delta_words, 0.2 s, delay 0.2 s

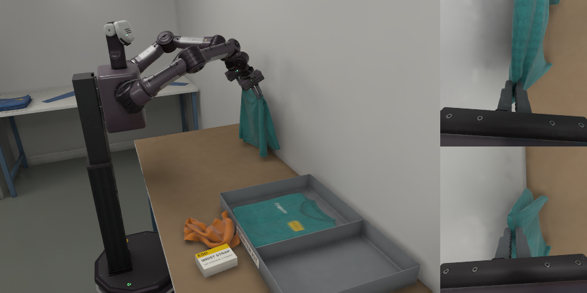R 174 491 1716, 43 89 14, -84 46 -28, 7. L 107 490 1920, 43 89 14, -85 45 -27, 5. Base. Camera 1645, -2 40 92, 100 5 0

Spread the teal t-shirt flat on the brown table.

R left 33 down 30 near 11 tipnear 1 tipleft 1 close 1 L left 33 down 31 near 11 tipnear 1 tipleft 1 close 5
